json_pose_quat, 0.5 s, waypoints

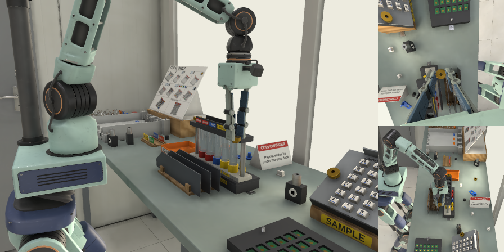R 426 -229 197, 0 0 -100, -97 -23 0, 28. Base. Camera -27 -887 383, 42 88 -21, 90 -43 0
{"arm": {"position": [0.426, -0.229, 0.197], "rotation": [0.001, -0.784, 0.621, 0.001], "gripper": 0.028}, "base": [0.000, 0.000, 0.000]}

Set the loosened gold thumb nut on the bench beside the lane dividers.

{"arm": {"position": [0.398, -0.249, 0.082], "rotation": [0.000, -0.744, 0.668, 0.004], "gripper": 0.000}}
